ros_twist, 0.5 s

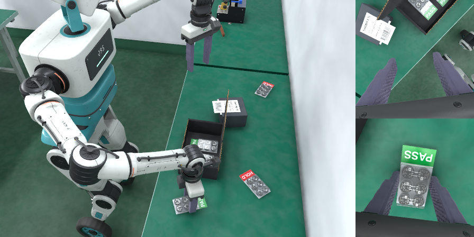R 537 -278 19, -1 0 -100, 48 -88 0, 55. L 477 102 337, 0 0 -100, -60 -80 0, 67. Base. Camera 628 -815 1004, -17 67 -72, 97 24 0

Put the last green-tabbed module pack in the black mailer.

right_twist: {linear: {x: -0.012, y: 0.010, z: 0.127}, angular: {x: 0.00, y: -0.01, z: -0.08}}
right_gripper: {position: 0.045}
left_twist: {linear: {x: 0.000, y: 0.000, z: 0.000}, angular: {x: 0.00, y: 0.00, z: 0.00}}
left_gripper: {position: 0.067}
cmd_vel: {linear: {x: 0.000, y: 0.000}, angular: {z: 0.000}}
